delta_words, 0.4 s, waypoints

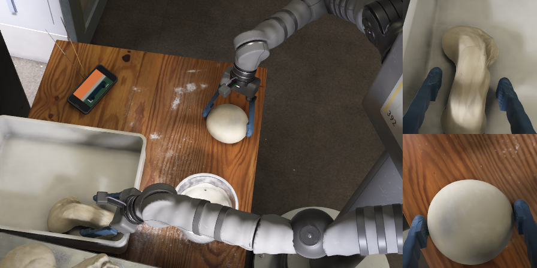R 146 1301 818, -16 93 -32, -89 0 45, 124. L -200 1285 514, -68 72 17, 24 0 97, 80. Camera 1328, 5 86 51, 100 -5 0

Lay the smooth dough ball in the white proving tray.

R right 1 down 6 ccw 1 close 38 L right 28 up 64 near 9 tipaway 0
